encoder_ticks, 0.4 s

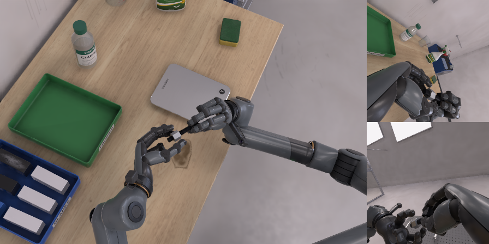R joints 44 9 -49 74 -2 58 53, 482 201 265, -15 98 11, -12 -13 98, 7, tips 17 37 122, 25 61 123, 6 61 123, -14 43 57. L joints -18 56 26 119 -66 48 -119, 471 256 268, 22 -97 0, -89 -20 40, 35, tips 17 -21 124, 26 -73 125, 6 -72 124, -13 -40 66. Torso joints 654. Camera 88 456 1223, 39 -22 -89, -35 -93 8
2549,2148,1485,2889,2024,2713,2646,7,17,37,122,25,61,123,6,61,123,-14,43,57,1838,2687,2349,3404,1298,2598,696,35,17,-21,124,26,-73,125,6,-72,124,-13,-40,66,654

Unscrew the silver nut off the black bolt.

2401,2187,1493,3171,2089,2273,2863,0,21,58,113,25,50,119,5,52,119,-13,43,57,1860,2585,2330,3407,1285,2578,522,35,17,-21,124,26,-73,125,6,-72,125,-13,-40,66,654
